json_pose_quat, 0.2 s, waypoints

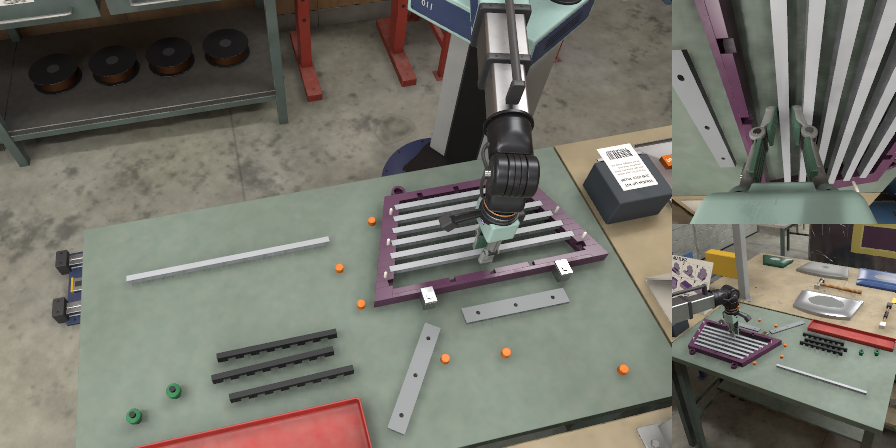R 552 419 28, 0 0 -100, -55 -84 0, 20. Base. Camera 1166 628 965, -40 -40 -82, -70 71 -1
{"arm": {"position": [0.552, 0.419, 0.028], "rotation": [0.001, -0.958, 0.285, 0.000], "gripper": 0.020}, "base": [0.000, 0.000, 0.000]}

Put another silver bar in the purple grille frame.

{"arm": {"position": [0.551, 0.419, 0.028], "rotation": [0.000, -0.959, 0.282, 0.000], "gripper": 0.016}}
